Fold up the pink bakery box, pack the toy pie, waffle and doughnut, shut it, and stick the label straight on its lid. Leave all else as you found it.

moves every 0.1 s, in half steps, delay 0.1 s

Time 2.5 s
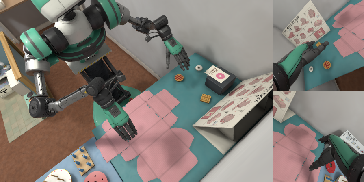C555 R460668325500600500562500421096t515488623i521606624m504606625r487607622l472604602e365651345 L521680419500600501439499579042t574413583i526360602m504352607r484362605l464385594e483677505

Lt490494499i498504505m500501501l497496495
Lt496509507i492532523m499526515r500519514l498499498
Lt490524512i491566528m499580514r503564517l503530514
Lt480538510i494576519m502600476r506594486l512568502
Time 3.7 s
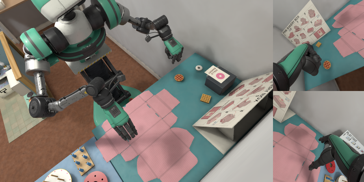C555 R460668325500600500562500421096t521491624i521608623m504607625r487607622l472604602e365651345 L521680419500600501439499579000t521456581i517451625m506456575r490460566l478462560e483677505

Rt545585463i505529479m500538483r496528485l492513489
Rt502586452i504524478m500535480r496530480l490515487
Rt484556466m501517488l492513487
Rt484526483i501504496m501508492r499507494
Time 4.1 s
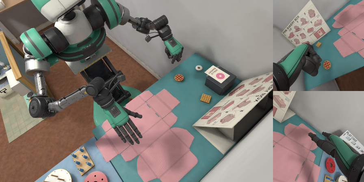C555 R460668325500600500562500421042t572586585i526639602m504649607r483638605l464615594e365651345 L521680419500600500439499579000t521456581i517452624m506456574r490460566l478462559e483677505

Rt493507496i498496505m500499501l498504495
Rt496491506i492468523m499473516r501481514l499501498
Rt489476513i491435528m499419514r503436517l503470514
Rt478461510i494424519m502400476r506406487l512432502
